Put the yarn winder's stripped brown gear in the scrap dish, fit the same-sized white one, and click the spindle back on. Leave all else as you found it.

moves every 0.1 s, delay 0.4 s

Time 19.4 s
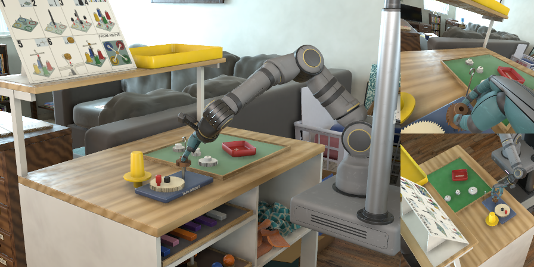C515 R489612602448585509518500598009t513524604i514554605m505537553e573548609

R538497548500511500500
R539497549500511500500
R537499551500512499500
R536500552500512499500
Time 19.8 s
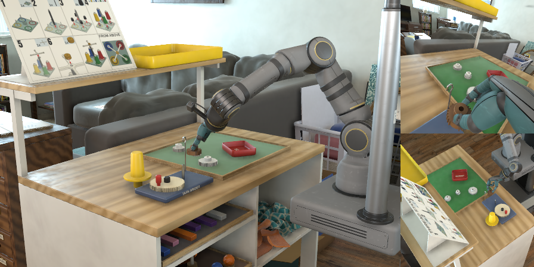C515 R497607613449585514526500597009t513524604i514554605m505538553e582542611

R533503553500513499500
R531504554501513500500
R528506555500513500500
R527506555500513500500
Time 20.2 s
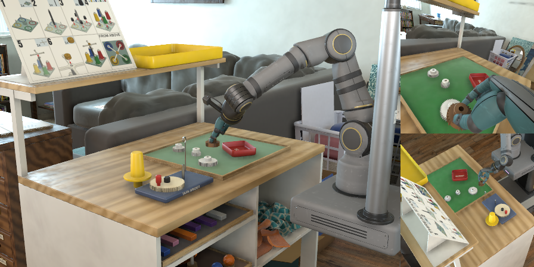C515 R512607631451585521539500592009t513524604i514554605m505538553e595535609

R526509552500512500500
R524512547500510500500
R521514538500507500500
R517515530
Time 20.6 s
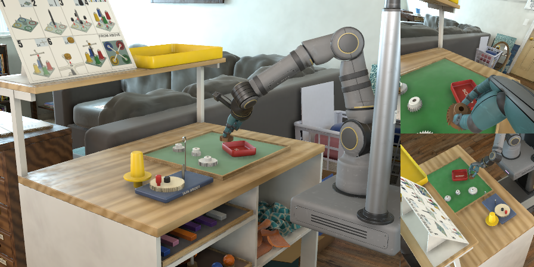C515 R523609651455585528554500584009t513524604i514554605m505538553e601534607

R512513520
R507509512
R504505506
hold
